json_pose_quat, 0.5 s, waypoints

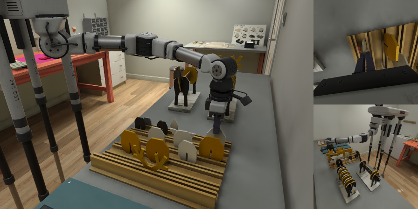R 887 43 95, 0 0 -100, 0 -100 0, 6. Base. Camera 955 -640 493, -37 83 -41, 92 40 -2
{"arm": {"position": [0.887, 0.043, 0.095], "rotation": [0.000, 1.000, 0.000, -0.001], "gripper": 0.006}, "base": [0.000, 0.000, 0.000]}

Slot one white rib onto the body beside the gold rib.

{"arm": {"position": [0.886, 0.043, 0.117], "gripper": 0.000}}
